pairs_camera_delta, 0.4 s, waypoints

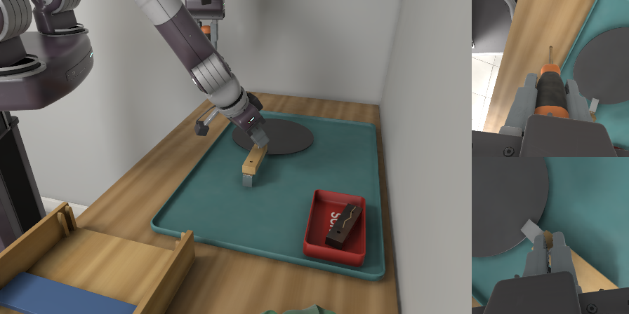R 58 -42 847, 47 53 70, 51 48 -71, 8. L -78 -297 967, 0 87 49, 100 5 -8, 30. Base. Camera 456, 0 -87 -49

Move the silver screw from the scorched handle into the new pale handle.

R: position x=+0 y=-1 z=-1 rotation rx=+0.5 ry=+0.0 rz=+0.0 grip=+12 | L: position x=+0 y=+0 z=+0 grip=-10 | base forward=+0 left=+0 turn_left=+0.0
